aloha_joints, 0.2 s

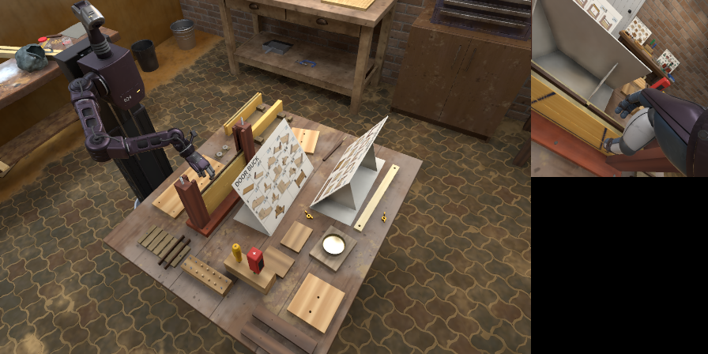R joints 81 35 -92 91 47 -65 71, 601 -103 206, 2 3 -100, 100 -6 1, 43, tips 12 11 104, 20 67 105, 5 67 105, -8 33 55, -18 32 50. Torso joints 741. Base. Camera 1366 -658 1232, -41 50 -77, 83 56 -8
[1.405, 0.604, -1.611, 1.592, 0.816, -1.138, 1.242, 0.54, 0.012, 0.011, 0.104, 0.020, 0.067, 0.105, 0.005, 0.067, 0.105, -0.008, 0.033, 0.055, -0.018, 0.032, 0.050, 0.741, 0.000, 0.000, 0.000]

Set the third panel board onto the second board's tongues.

[1.459, 0.489, -1.698, 1.714, 0.770, -1.363, 1.587, 0.55, 0.012, 0.011, 0.104, 0.020, 0.068, 0.105, 0.005, 0.068, 0.105, -0.008, 0.033, 0.055, -0.017, 0.032, 0.050, 0.742, 0.000, 0.000, 0.000]
